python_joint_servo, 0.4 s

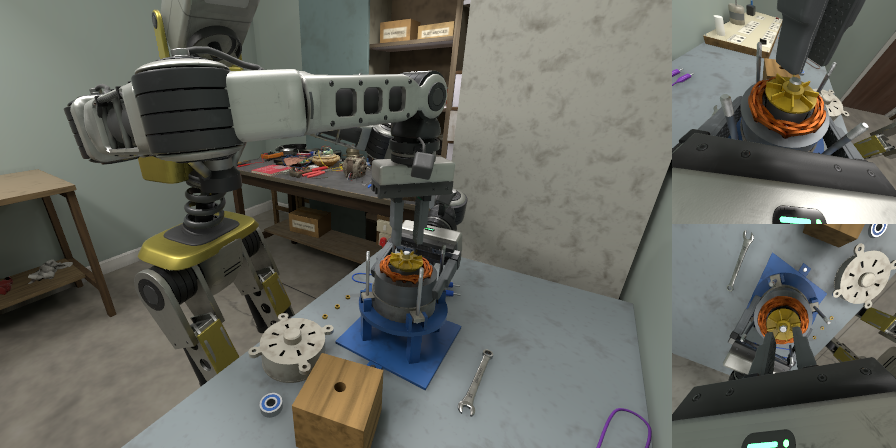R joints 97 21 -93 83 -83 91 118, 484 -64 202, 0 0 -100, -83 -56 0, 25. L joints 73 21 -96 65 -21 51 -98, 486 -63 121, -18 -92 -34, -98 19 0, 102. Torso joints 417. Base. Camera 592 -540 426, -41 83 -39, 90 43 -2
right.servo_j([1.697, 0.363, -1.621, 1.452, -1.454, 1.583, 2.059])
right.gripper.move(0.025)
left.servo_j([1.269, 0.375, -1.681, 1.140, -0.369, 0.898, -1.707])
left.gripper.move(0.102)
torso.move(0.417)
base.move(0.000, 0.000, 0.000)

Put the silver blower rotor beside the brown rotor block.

right.servo_j([1.690, 0.367, -1.624, 1.456, -1.462, 1.572, 2.059])
left.servo_j([1.262, 0.373, -1.683, 1.134, -0.372, 0.897, -1.713])
left.gripper.move(0.092)
